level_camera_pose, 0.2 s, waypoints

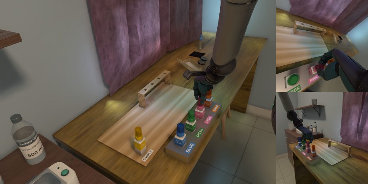R 207 505 702, 1 100 0, -11 0 99, 17, tips 15 30 124, 24 62 125, 6 63 126, -11 43 56, -22 42 51. Base. Camera 635, -5 54 84, 100 9 0
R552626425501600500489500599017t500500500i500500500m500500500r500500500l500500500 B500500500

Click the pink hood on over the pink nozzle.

R552624425501600500489500599027t500494500i500506500m500506500r501500500
